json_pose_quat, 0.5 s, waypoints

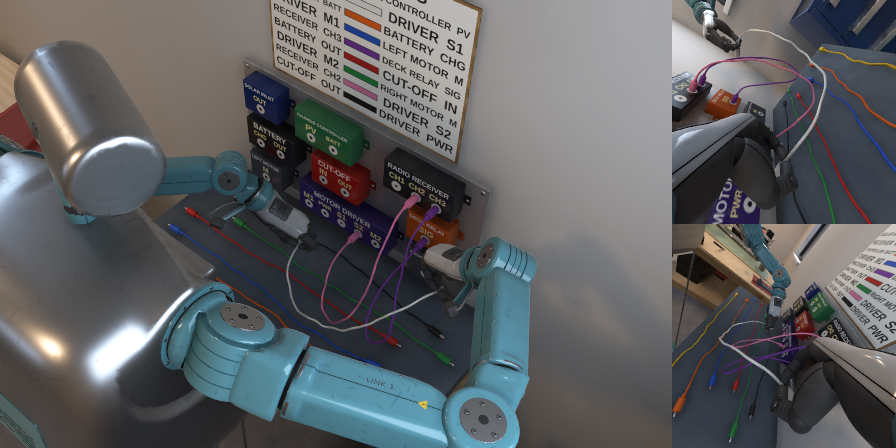R 441 -291 235, 4 5 -100, 36 93 6, 0, tips 18 36 106, 19 53 108, 7 44 65. L 471 44 76, 27 -9 -96, -19 97 -14, 0, tips 18 -36 106, 19 -53 108, 6 -45 65. Base. Camera -295 -671 1308, 52 42 -74, 64 -77 0
{"right": {"position": [0.441, -0.291, 0.235], "rotation": [0.013, 0.182, 0.983, 0.026], "gripper": 0.000, "thumb": [0.018, 0.036, 0.106], "index": [0.019, 0.053, 0.108], "middle": [0.007, 0.044, 0.065]}, "left": {"position": [0.471, 0.044, 0.076], "rotation": [0.130, -0.105, 0.984, -0.059], "gripper": 0.000, "thumb": [0.018, -0.036, 0.106], "index": [0.019, -0.053, 0.108], "middle": [0.006, -0.045, 0.065]}, "base": [0.000, 0.000, 0.000]}

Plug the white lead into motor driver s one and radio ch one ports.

{"right": {"position": [0.494, -0.235, 0.261], "rotation": [0.145, -0.026, 0.980, 0.136], "thumb": [0.018, 0.039, 0.105], "index": [0.019, 0.050, 0.106]}, "left": {"position": [0.508, 0.015, 0.078], "rotation": [0.163, -0.036, 0.982, -0.084], "thumb": [0.018, -0.038, 0.105], "index": [0.019, -0.051, 0.107], "middle": [0.006, -0.044, 0.067]}}
